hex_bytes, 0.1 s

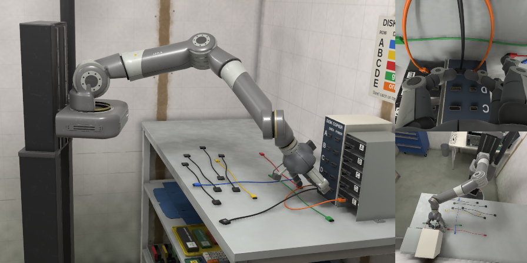R 414 559 1479, 63 76 19, -29 -1 96, 16, tips 0 -22 158, 30 96 176, 0 17 161, -30 95 176. Base. Camera 613, 1 26 97, 100 -5 0

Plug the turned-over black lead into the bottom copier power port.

7EE7FF80F800800800FE4800800800800800800800800800800800800800800800
